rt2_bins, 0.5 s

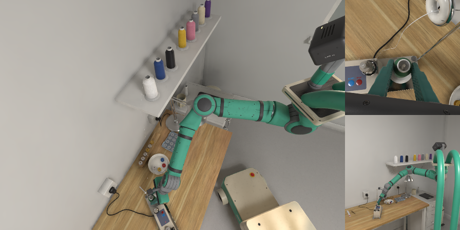R 46 773 92, 3 49 -87, 100 -6 0, 39. Camera -188 646 1187, 56 -13 -82, -32 -94 -7

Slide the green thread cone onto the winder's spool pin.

0 128 121 143 128 128 128 151
